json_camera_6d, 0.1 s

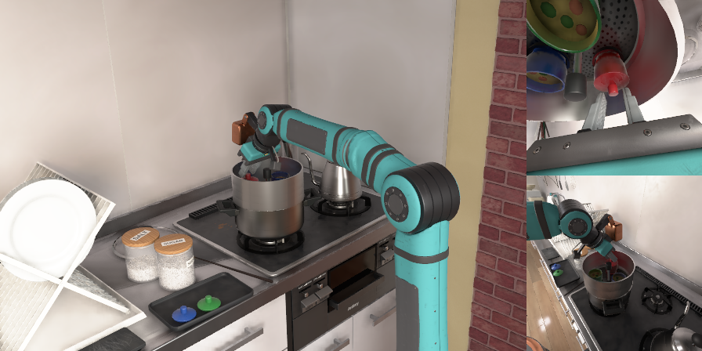R -45 -13 1761, -36 60 72, -75 27 -60, 28. Camera 1711, -5 -93 -37
{"arm": {"position": [-0.045, -0.013, 1.761], "rotation": [0.554, 0.755, -0.350, -0.751, 0.273, -0.601], "gripper": 0.028}}

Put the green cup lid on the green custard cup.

{"arm": {"position": [-0.048, -0.047, 1.740], "rotation": [0.554, 0.755, -0.349, -0.751, 0.273, -0.601], "gripper": 0.028}}
